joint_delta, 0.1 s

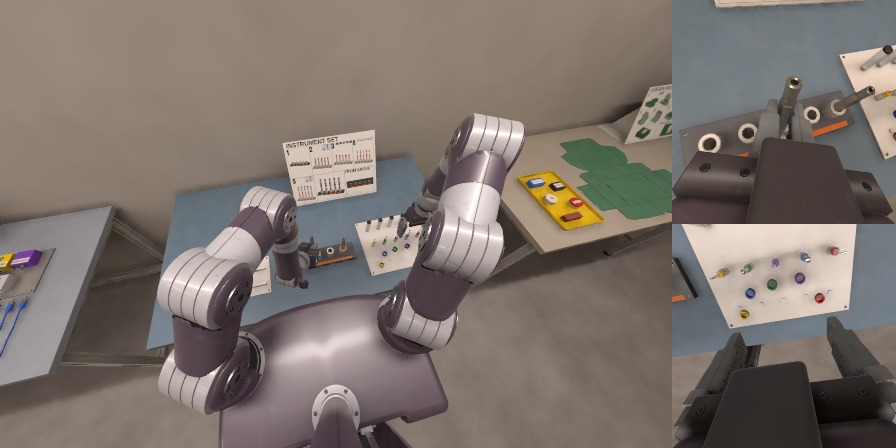R joints 33 27 28 102 0 23 -34, 358 -386 188, -1 0 -100, 2 -100 0, 94. L joints -32 39 50 103 3 -62 6, 412 -17 120, 67 -36 -65, -42 -90 6, 15. Torso joints 851. Base. Camera 11 -18 885, 53 -12 -84, -23 -97 0

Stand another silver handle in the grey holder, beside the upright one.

R500500500500501500499500 L435545518440545414490485 B500500500
